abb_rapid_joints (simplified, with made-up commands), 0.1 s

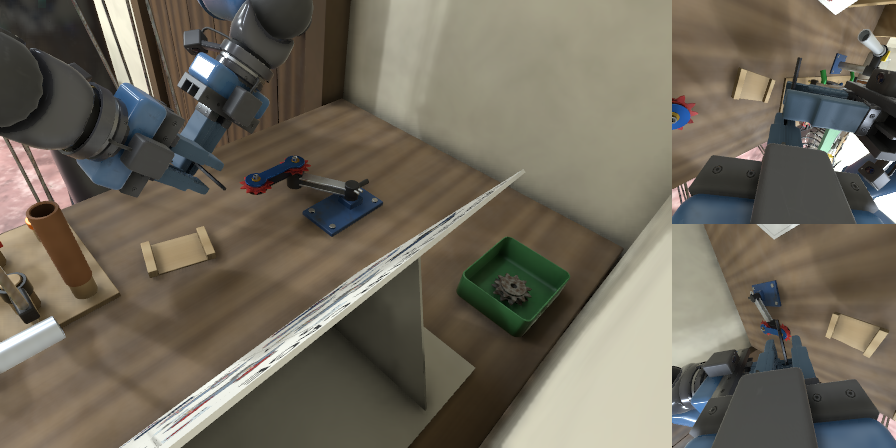R joints -9 -3 105 44 -92 15, 410 -4 967, -1 70 -71, 0 -71 -70, 23. L joints -12 -10 110 44 -89 16, 367 -3 959, 0 -71 -71, 0 -71 71, 3. Torso joints 797. Base. Camera 808 -184 1276, -51 53 -68, 68 73 6
T_ROB_R: MoveAbsJ [-9.4,-3.2,105.1,44.1,-92.2,14.9], v10, fine, tool0;
T_ROB_R: g_MoveTo 23.2;
T_ROB_L: MoveAbsJ [-12.1,-9.9,110.3,43.6,-88.7,15.7], v10, fine, tool0;
T_ROB_L: g_MoveTo 3.2;
Set_torso [796.9];
Set_base [0.0,0.0,0.0];

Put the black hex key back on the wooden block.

T_ROB_R: MoveAbsJ [-9.4,-3.2,105.0,44.1,-92.2,14.8], v10, fine, tool0;
T_ROB_R: g_MoveTo 0.2;
T_ROB_L: g_MoveTo 0.1;
Set_base [-0.2,0.0,0.0];
